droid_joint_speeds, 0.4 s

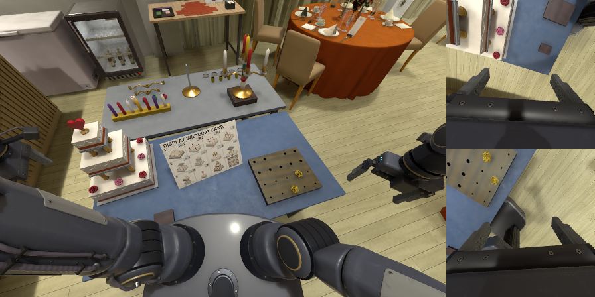R joints -12 -27 -37 114 -35 82 15, 198 -440 378, 0 0 -100, -57 -82 0, 110. L joints 111 -11 52 97 -1 72 -119, 247 507 393, 1 0 -100, -88 -47 -1, 110. Torso joints 578. Base. Head -1 56. Camera 41 -2 828, 56 -1 -83, -3 -100 0

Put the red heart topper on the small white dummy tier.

[0.00, 0.00, 0.00, 0.00, 0.00, 0.00, 0.00, 0.00, -0.01, -0.01, -0.03, 0.02, -0.01, -0.02, -0.02, 0.00, 0.000, 0.000, 0.000, 0.000, 0.00, 0.00]
